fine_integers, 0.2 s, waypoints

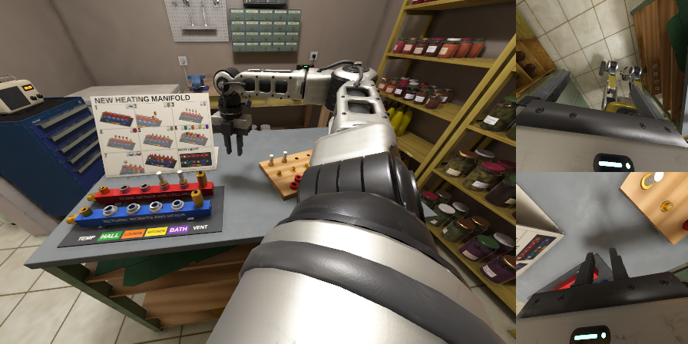R 383 -477 125, 1 0 -100, -98 -21 -1, 28. L 305 264 318, 0 0 -100, 0 -100 0, 110. Base. Head -62 38. Camera 80 -76 427, 37 -69 -62, -88 -47 0
38330,-47686,12546,-24352,19716,-57,2768,30540,26424,31827,31407,6,0,11000,0,0,0,-10811,6692

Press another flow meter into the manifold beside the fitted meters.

35136,-51879,12046,-24397,19787,-37,2768,30543,26433,31819,31417,3,8,11000,-2,4,2,-10806,6692
